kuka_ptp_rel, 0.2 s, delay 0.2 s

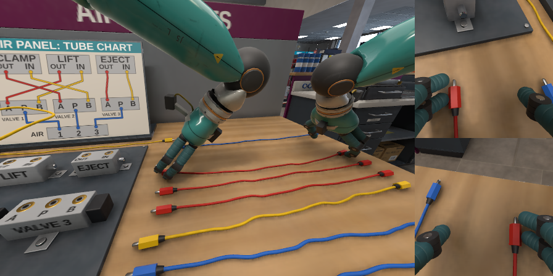R joints 92 60 -102 96 -126 79 41, 559 -360 876, 36 -55 -75, -87 -48 -8, 75, tips 0 -45 146, 12 45 147, -12 49 146. L joints 104 18 -104 78 -95 97 74, 476 85 877, 16 62 -77, 98 -15 8, 73, tips 0 45 145, 12 -45 147, -12 -46 146. Torso joints 476. Base. Head 0 26. Camera 199 0 1061, 90 0 -43, 0 -100 0

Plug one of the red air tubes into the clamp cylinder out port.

R: PTP_REL {A1 0.01, A2 -0.01, A3 0.03, A4 -0.13, A5 0.03, A6 -0.05, A7 -0.12}
R: GRIP(70.4)
R: SET_middle({middle_x 0.0, middle_y -1.2, middle_z 0.2})
L: GRIP(72.1)
L: SET_middle({middle_x 0.0, middle_y 1.5, middle_z -0.4})
